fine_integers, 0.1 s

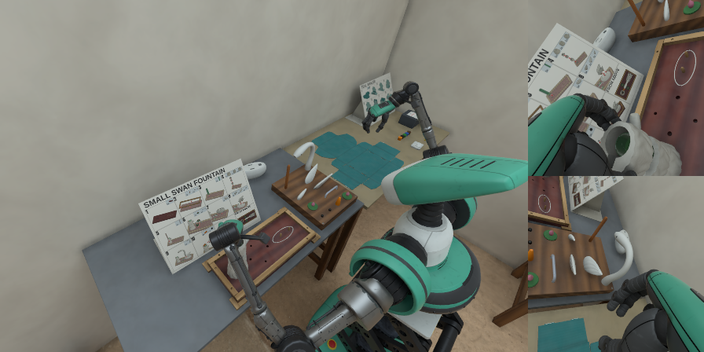R 459 -398 274, -1 0 -100, 65 76 -1, 31, tips 15 23 125, 23 69 125, 6 70 125, -10 40 66, -21 39 60. L 472 406 144, 1 2 -100, -71 70 1, 55, tips 15 -11 125, 24 -82 125, 6 -80 125, -10 -43 56, -21 -40 52. Base. Camera 83 686 889, 52 -53 -67, -68 -73 4
45913,-39817,27404,-10794,-29445,75,3146,1519,2331,12480,2341,6948,12546,637,7006,12519,-996,3995,6612,-2150,3886,5975,47177,40556,14369,-12014,28871,185,5498,1514,-1105,12463,2360,-8230,12527,639,-7977,12541,-994,-4274,5634,-2105,-4034,5221,0,0,0

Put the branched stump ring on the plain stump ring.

45924,-39836,27394,-10795,-29445,77,3134,1533,2339,12482,2343,6942,12547,640,7001,12522,-1001,3995,6626,-2121,3889,5978,47200,40559,12931,-12001,28879,205,4018,1597,-2389,12351,2350,-7607,12476,635,-7263,12358,-1007,-4291,5593,-2095,-4100,5201,-5,-21,1
